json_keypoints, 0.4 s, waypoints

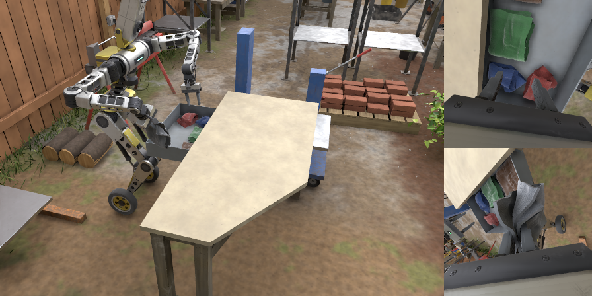R 358 -361 885, 13 57 -81, -19 -79 -59, 12. L 415 47 822, 17 -7 -98, -98 1 -17, 57. Base. Camera 1097 -1768 1803, -22 80 -56, 96 27 1
{"right": {"points": [341.7, -430.3, 981.6, 360.7, -348.9, 894.1, 354.7, -374.0, 875.3]}, "left": {"points": [394.2, 54.8, 940.4, 377.1, 47.0, 815.8, 452.9, 46.4, 829.2]}, "base": [0.0, 0.0, 0.000]}

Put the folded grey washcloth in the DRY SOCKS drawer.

{"right": {"points": [339.7, -369.0, 981.4, 353.1, -288.2, 892.5, 349.5, -310.6, 876.0]}, "left": {"points": [391.3, 113.7, 977.1, 344.3, 99.7, 849.8, 472.9, 99.9, 868.6]}, "base": [0.1, 0.0, 0.000]}
